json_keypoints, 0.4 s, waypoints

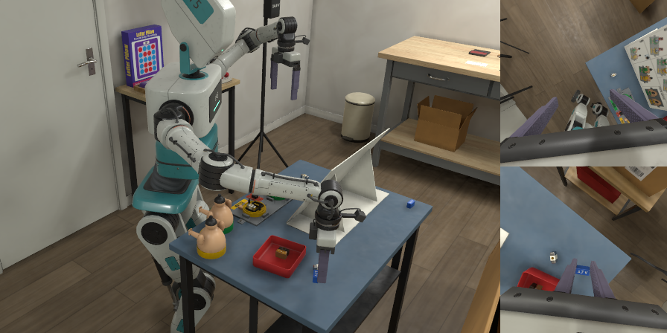R 547 -487 63, 1 -1 -100, -1 -100 1, 33. L 360 289 316, 0 0 -100, 64 -77 0, 128. Base. Camera 485 -1594 979, -12 87 -47, 99 14 2
{"right": {"points": [546.4, -486.5, 183.0, 547.4, -460.8, 62.9, 547.1, -513.6, 63.2]}, "left": {"points": [359.7, 289.4, 436.3, 407.1, 232.6, 316.3, 312.1, 346.1, 316.3]}, "base": [0.0, 0.0, 0.000]}

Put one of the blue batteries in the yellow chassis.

{"right": {"points": [470.2, -361.5, 198.6, 462.6, -340.6, 78.7, 477.7, -381.9, 78.6]}, "left": {"points": [359.5, 289.3, 436.8, 407.0, 232.5, 316.9, 312.0, 346.0, 316.8]}}
